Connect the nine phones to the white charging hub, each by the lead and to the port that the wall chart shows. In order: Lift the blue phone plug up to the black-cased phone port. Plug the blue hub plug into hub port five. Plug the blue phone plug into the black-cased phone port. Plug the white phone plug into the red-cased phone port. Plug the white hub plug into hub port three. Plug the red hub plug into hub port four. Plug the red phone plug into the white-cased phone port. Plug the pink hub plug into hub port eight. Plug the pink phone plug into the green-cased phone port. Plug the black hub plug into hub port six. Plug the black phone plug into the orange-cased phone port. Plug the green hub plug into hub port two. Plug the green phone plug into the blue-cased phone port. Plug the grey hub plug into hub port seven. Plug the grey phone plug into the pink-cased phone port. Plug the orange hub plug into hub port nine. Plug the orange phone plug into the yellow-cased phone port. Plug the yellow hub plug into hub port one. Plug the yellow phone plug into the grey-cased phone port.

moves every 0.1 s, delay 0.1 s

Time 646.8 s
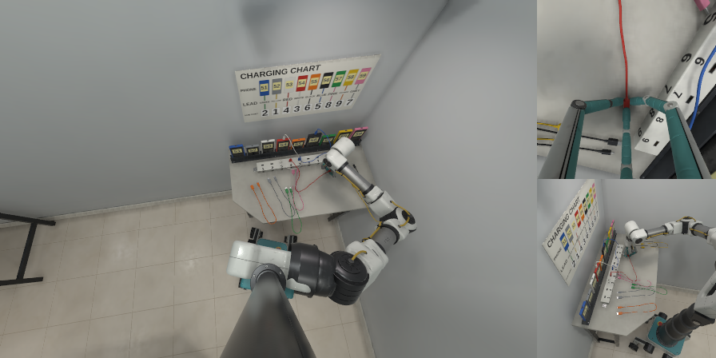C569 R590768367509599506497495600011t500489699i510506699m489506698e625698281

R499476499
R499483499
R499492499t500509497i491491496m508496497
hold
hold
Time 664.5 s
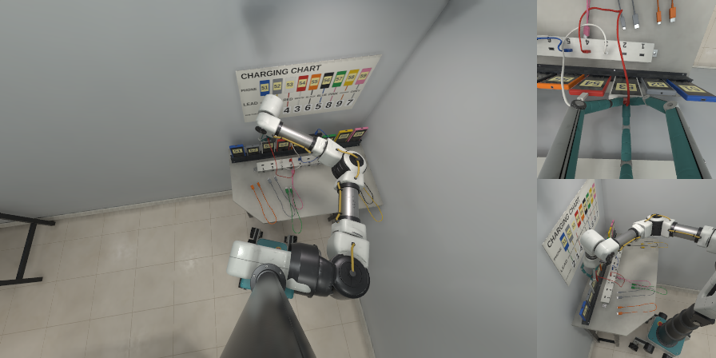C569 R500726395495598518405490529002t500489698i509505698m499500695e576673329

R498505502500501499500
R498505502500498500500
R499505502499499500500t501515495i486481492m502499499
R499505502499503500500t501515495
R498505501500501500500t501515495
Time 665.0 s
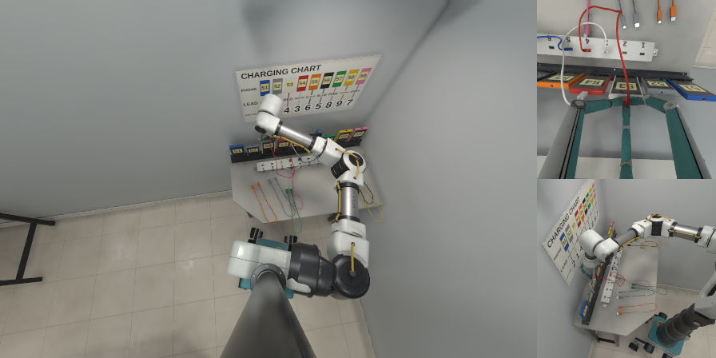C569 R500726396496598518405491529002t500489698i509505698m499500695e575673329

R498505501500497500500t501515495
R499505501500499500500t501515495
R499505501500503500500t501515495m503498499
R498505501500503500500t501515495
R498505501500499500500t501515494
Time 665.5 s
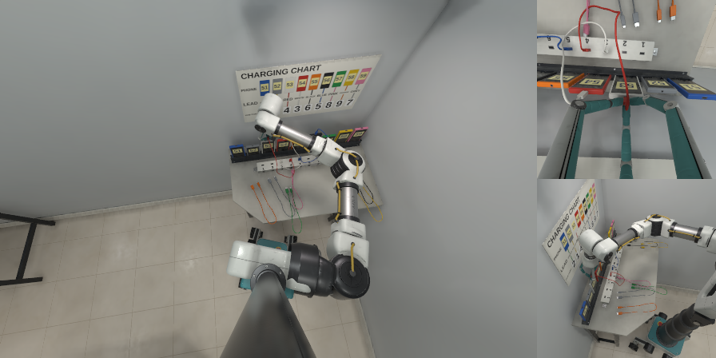C569 R500726396496598517405491531003t500489698i509505698m498500695e575673329

Rt501515494
Rt501515494
Rt501515495
hold
hold
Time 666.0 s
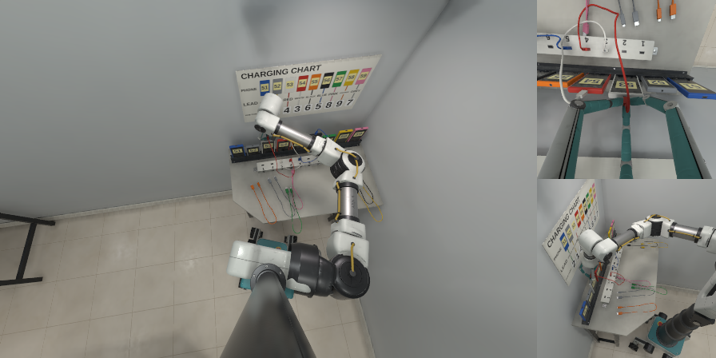C569 R500726397496598517405490530003t500489698i509505698m498501695e575673329

R499505500500499499500t501516495i485481492m504497498
R499505500500498499500
R499505500500501500500
R499505500500504500500
R499506500500502500500
R499506500500497500500
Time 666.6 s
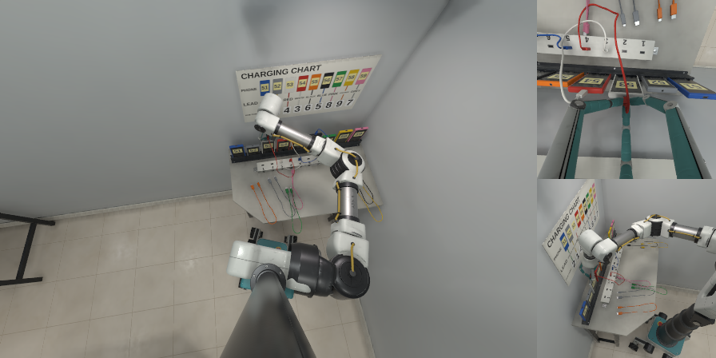C569 R500726397496598518405491530003t500489698i509506698m498500695e574673329

R499506500500498500500
R499506500500502500500
hold
R499505499500501500500
R499505499
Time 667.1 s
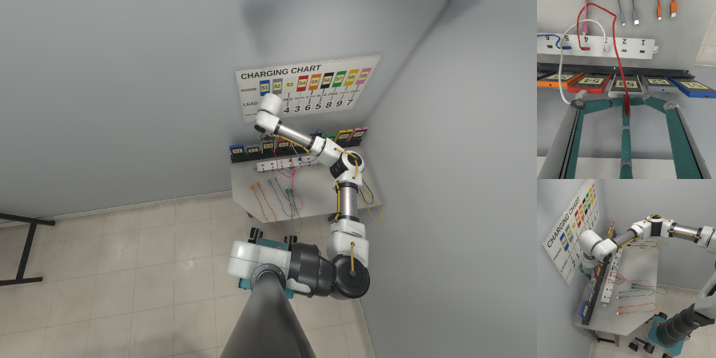C569 R500726397496598518405491531003t500489698i509506698m498501695e574673329

hold
hold
R499504499t501516495m505497498
Rt501516495
R499503498t501516495
R499503497t501515495
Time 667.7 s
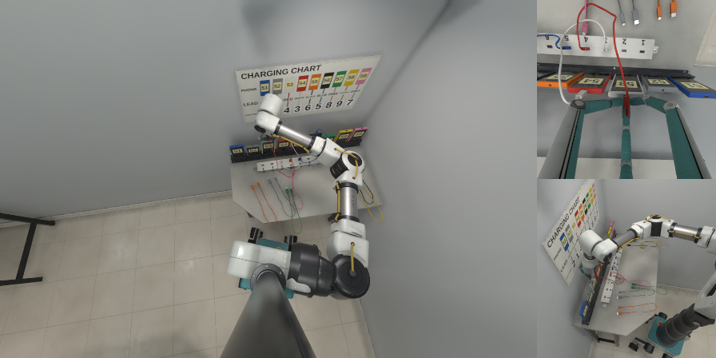C569 R500726397496598518405490531003t500489698i509506698m498501695e574673329

R499503497t501515494m505497497
R500503496t501516494
Rt501515495
R500503496t501515495
R499503496
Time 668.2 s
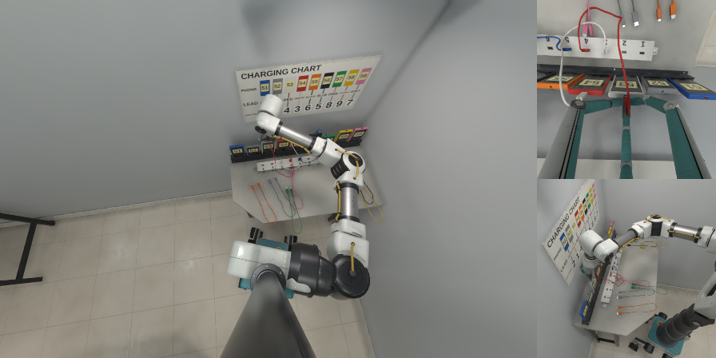C569 R501726396496598518405490531003t500489698i509506698m498501695e575674329

R499503496
R499503496
hold
hold
hold
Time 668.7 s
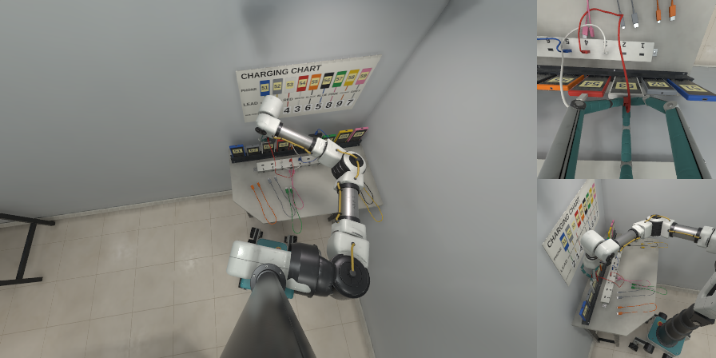C569 R501726395496598518405490531003t500489698i509506698m498501694e576674329

hold
Rt501517494i481477488m507496497
Rt501518494i480477488m508496497
R499504499t501518494i482477489
Rt501518494
R499505499t501518494m507497497
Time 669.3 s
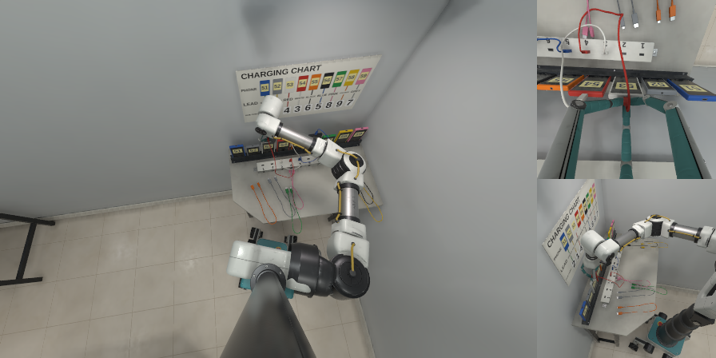C569 R501726395496598518405490531002t500489698i509506698m499500694e576674329

Rt501518493i483477489
Rt501518493m506497497
R499506499t501518494
Rt501518494i482477489
Rt501518494
R499507499t501518494
Rt501518494
Rt501518494
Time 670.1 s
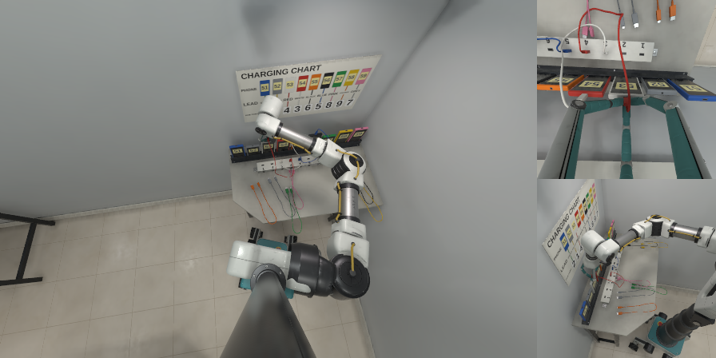C569 R501726395496598518405490531002t500489698i509506698m499501694e576674329

Rt501518494
Rt501518494
Rt501518494
Rt501518494
Rt501518494
Rt501518494
R499506499499499499500t501518494
Rt501518494
R499506499499498500500t501518494
